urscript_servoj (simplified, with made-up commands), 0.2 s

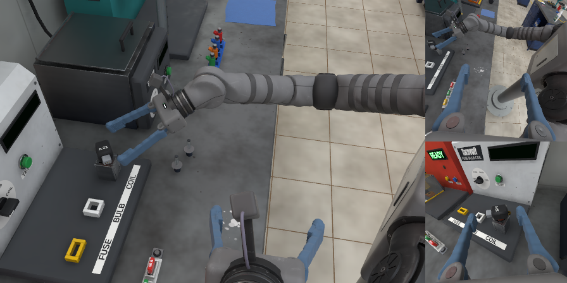R joints 58 11 -56 81 -137 48 -15, 690 156 146, 50 77 -39, 84 -55 0, 97. L joints 17 63 49 134 -84 122 -40, 253 285 373, 27 -79 -55, -92 -38 9, 124. Camera 161 566 861, 36 -56 -74, -83 -56 2
right: servoj([1.0158, 0.1895, -0.9784, 1.4215, -2.3837, 0.8376, -0.2690])
right: rq_move(55)
left: servoj([0.3048, 1.0946, 0.8564, 2.3467, -1.4720, 2.1334, -0.7005])
left: rq_move(0)

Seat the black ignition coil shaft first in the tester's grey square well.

right: servoj([1.0398, 0.2936, -0.9567, 1.5874, -2.3926, 0.9325, -0.2140])
